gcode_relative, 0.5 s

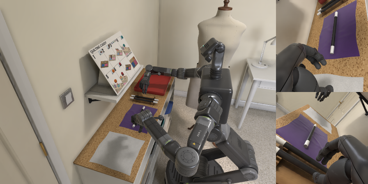R 534 -232 73, 0 39 -92, 0 92 39, 23, tips 15 28 125, 24 66 125, 7 66 126, -10 40 66, -21 39 59. L 422 259 135, 17 0 -98, -49 86 -9, 44, tips 15 -17 124, 24 -76 126, 6 -76 125, -10 -40 67, -22 -39 59. Base. Camera 124 1058 961, 29 -79 -55, -94 -33 -3

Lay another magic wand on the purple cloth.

T1 G91 G1 X0.7 Y14.4 Z-33.9 A0.0 B0.0 C0.0 S23.0
T2 G91 G1 X0.0 Y0.0 Z0.0 A0.0 B0.0 C0.0 S44.1
